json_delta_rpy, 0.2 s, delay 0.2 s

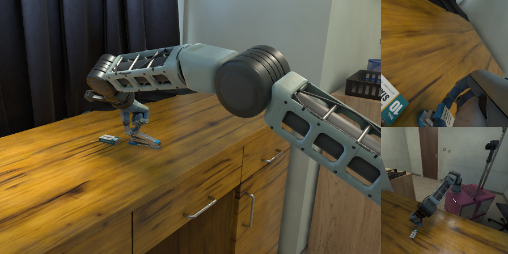R 936 444 30, -7 -12 -99, 84 -54 1, 8, tips 14 24 91, 16 52 93, 5 38 53, -8 36 47, -18 35 43. Camera -191 499 443, 93 -18 -33, -17 -98 4

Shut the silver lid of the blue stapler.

{"arm": {"position": {"x": 0.0, "y": 0.0, "z": 0.5}, "grip": 0.13, "thumb": {"thumb_x": -1.1, "thumb_y": -8.0, "thumb_z": 2.4}, "index": {"index_x": -0.8, "index_y": 8.0, "index_z": 3.1}}}
